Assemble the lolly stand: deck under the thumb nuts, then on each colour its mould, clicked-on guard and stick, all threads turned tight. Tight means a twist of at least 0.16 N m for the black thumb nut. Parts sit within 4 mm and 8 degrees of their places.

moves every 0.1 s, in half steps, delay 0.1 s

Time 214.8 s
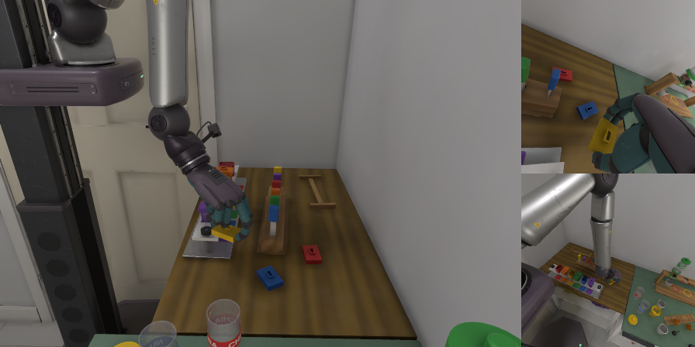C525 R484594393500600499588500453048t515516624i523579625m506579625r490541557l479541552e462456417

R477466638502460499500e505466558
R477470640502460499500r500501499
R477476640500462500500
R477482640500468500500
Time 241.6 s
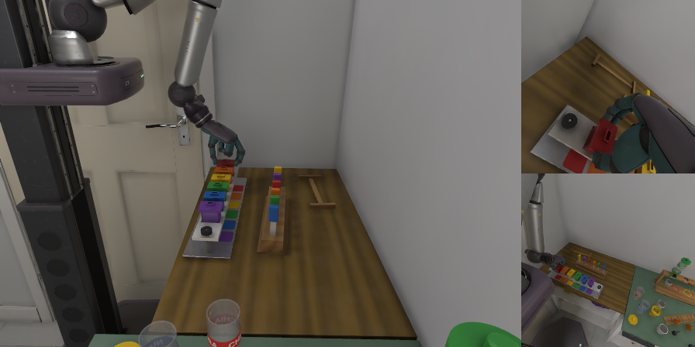C525 R474599486500600500600500496048t515516624i523579625m506579625r490543556l478542551e473464484

R502504499t502517497i500492499m500491498
Rt500506500i500497500m500497500
Rt500499500i500501500m500501500
Rt500497500i500503500m500503500
Rt500496500i500505500m500505500
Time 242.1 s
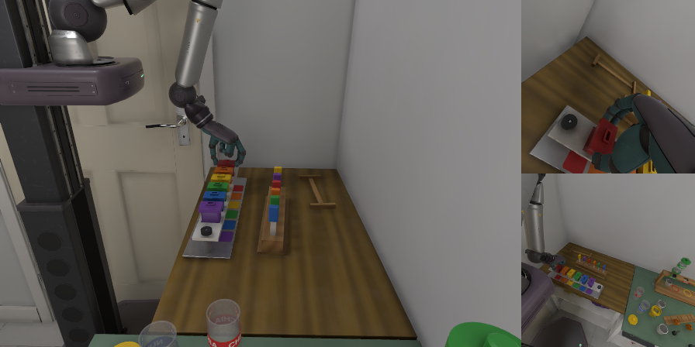C525 R475599486500600500600500496050t515515625i524580626m506580625r490543556l478542551e473464484

Rt500494500i500505500m500505500r500498504l500499501
Rt500496500i500502500m500502500l501498505
Rt500498500r500498507l500499504
R499496496r500500504l500499503
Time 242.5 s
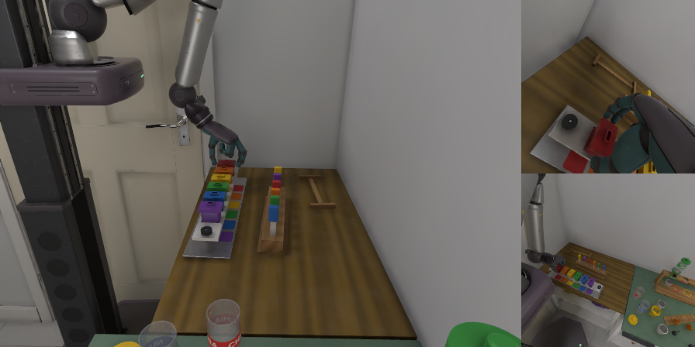C525 R475599486500600500600500496061t515509624i524585626m506585625r490541559l479540554e473464484

R499482496t500501500r500500504l500500502
R500468496t500506500i500495500m500494500r500499504l501499504
R501470497t500512500i500488500m500488500r500499503
R501484497t500512500i500488500m500488500
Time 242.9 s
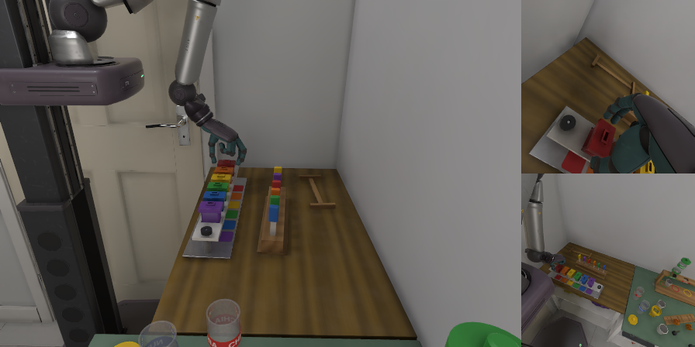C525 R475597486500600500600500496058t515510624i524583626m506583625r490541564l478539557e472461484

R501498497t500501500i500499500m500499500
R501504497t500506499i500497499m500497499r500500499l500500499
Rt500503500i500496500m500497500r499500500l500500501
Ri500495500
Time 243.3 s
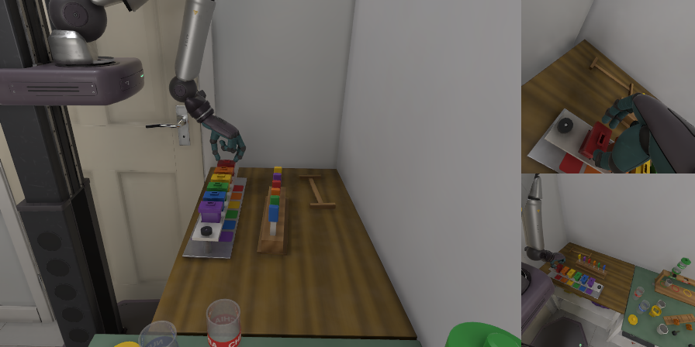C525 R476595486500600500600500496041t515519624i524575625m506574625r490540566l479539559e471459483

Rt500504500i500498500m500498500l501500500
Rt501512498i499495499m500494499r500500497l500500498
Rt500503499i500498499m500498499r501500500l500500499
Rt501509498i500494499m500494499r501501498l500500499
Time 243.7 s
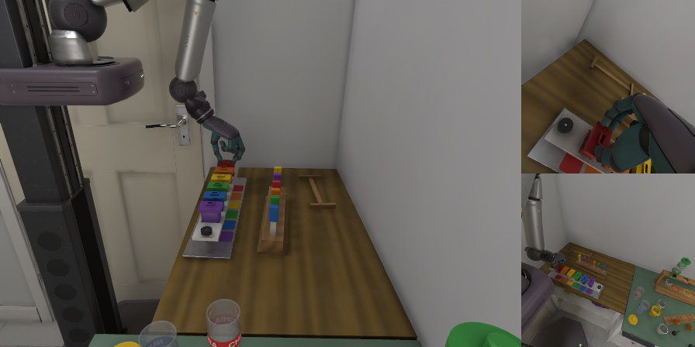C525 R476595486500600500600500496024t516529624i523568625m506568625r490540565l479539559e471460483

Rt499495501i501501501m500501501r500500502l500500501
R497504497
R497512497m500503501
R497520499i500501500
